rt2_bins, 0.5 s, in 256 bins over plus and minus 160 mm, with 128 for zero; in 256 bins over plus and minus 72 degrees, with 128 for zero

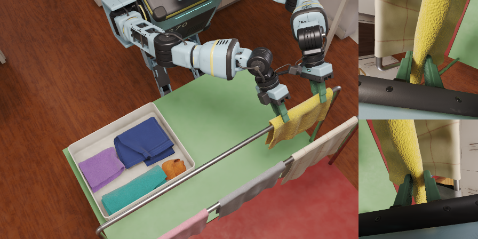R 730 -11 1209, 64 9 -76, 77 1 64, 21. L 733 141 1202, 64 -9 -76, -77 0 -64, 21. Base. Camera 1148 -583 2372, -44 21 -87, 50 86 -4

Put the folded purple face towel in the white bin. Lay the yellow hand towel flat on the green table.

0 124 128 133 128 128 128 215 124 128 132 128 128 128 210 128 128 128
